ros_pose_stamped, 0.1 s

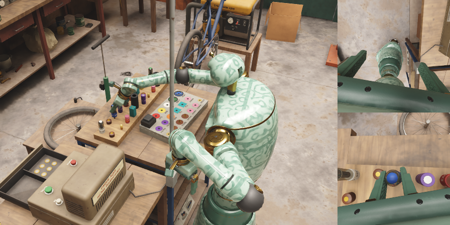R 716 -118 102, 54 7 -84, 13 -99 0, 28. L 153 452 334, 0 -1 -100, 90 -43 0, 110. Base. Camera -83 1302 1390, 24 -73 -64, -95 -31 0
right_pose: {position: {x: 0.7159, y: -0.1185, z: 0.1017}, orientation: {x: -0.957, y: -0.061, z: -0.283, w: 0.020}}
right_gripper: {position: 0.0276}
left_pose: {position: {x: 0.1527, y: 0.4518, z: 0.3339}, orientation: {x: 0.847, y: 0.532, z: -0.001, w: 0.003}}
left_gripper: {position: 0.1100}
base: {forward: 0.0000, left: 0.0000, turn_left: 0.000}

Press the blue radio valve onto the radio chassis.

right_pose: {position: {x: 0.7157, y: -0.1191, z: 0.1495}, orientation: {x: -0.957, y: -0.061, z: -0.283, w: 0.021}}
right_gripper: {position: 0.0011}
left_pose: {position: {x: 0.1523, y: 0.4516, z: 0.3340}, orientation: {x: 0.847, y: 0.532, z: -0.001, w: 0.003}}
